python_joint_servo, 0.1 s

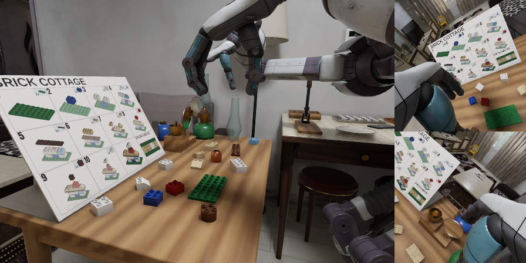R joints 124 47 -67 124 64 -98 70, 684 -116 998, 0 0 -100, 100 0 0, 119, tips 21 -14 152, 30 130 154, 6 130 155. L joints 96 66 -31 125 69 -97 44, 655 334 1011, -1 0 -100, -100 2 1, 74, tips 22 -9 153, 34 -102 155, 9 -106 154. Torso joints 270. Camera 673 792 1024, 8 -97 -23, -100 -8 1
right.servo_j([2.158, 0.818, -1.162, 2.170, 1.117, -1.716, 1.221])
right.gripper.move(0.119)
right.move_thumb(0.021, -0.014, 0.152)
right.move_index(0.030, 0.130, 0.154)
right.move_middle(0.006, 0.130, 0.155)
left.servo_j([1.682, 1.159, -0.547, 2.181, 1.209, -1.688, 0.767])
left.gripper.move(0.074)
left.move_thumb(0.022, -0.009, 0.153)
left.move_index(0.034, -0.102, 0.155)
left.move_middle(0.009, -0.106, 0.154)
torso.move(0.270)

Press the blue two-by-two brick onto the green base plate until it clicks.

right.servo_j([2.159, 0.818, -1.160, 2.170, 1.119, -1.716, 1.220])
left.servo_j([1.645, 1.125, -0.602, 2.127, 1.123, -1.612, 0.738])
left.gripper.move(0.056)
left.move_thumb(0.022, -0.019, 0.153)
left.move_index(0.034, -0.091, 0.155)
left.move_middle(0.009, -0.095, 0.154)
